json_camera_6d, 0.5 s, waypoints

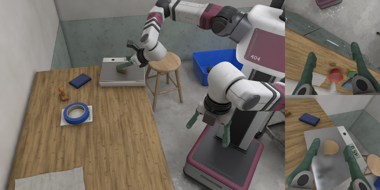R -87 -158 1103, -71 12 69, 50 -60 62, 70. L 196 112 681, 0 72 70, 82 40 -41, 100. Camera 756, 0 -72 -70
{"right": {"position": [-0.087, -0.158, 1.103], "rotation": [-0.495, -0.788, -0.365, 0.502, -0.603, 0.620], "gripper": 0.070}, "left": {"position": [0.196, 0.112, 0.681], "rotation": [0.577, -0.569, 0.586, 0.817, 0.404, -0.411], "gripper": 0.100}}

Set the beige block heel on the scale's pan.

{"right": {"position": [-0.042, -0.172, 1.053], "rotation": [-0.495, -0.789, -0.365, 0.503, -0.602, 0.620], "gripper": 0.090}, "left": {"position": [0.196, 0.113, 0.681], "rotation": [0.577, -0.569, 0.586, 0.817, 0.405, -0.410], "gripper": 0.100}}
